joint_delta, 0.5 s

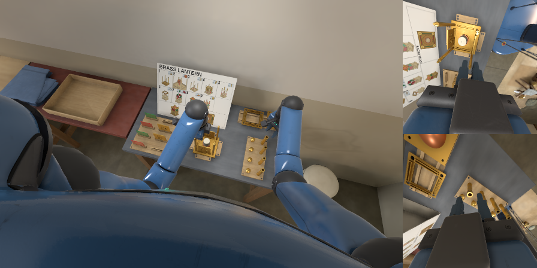R joints 0 23 71 0 -94 45, 576 -214 143, 0 0 -100, -71 -71 0, 34. L joints -16 1 112 0 -109 -74, 435 112 209, 8 -3 -100, -100 0 -8, 13. Torso joints 815. Base. Camera 90 16 940, 43 12 -89, 26 -97 0

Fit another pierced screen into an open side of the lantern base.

L684483468505528317509 B500500500
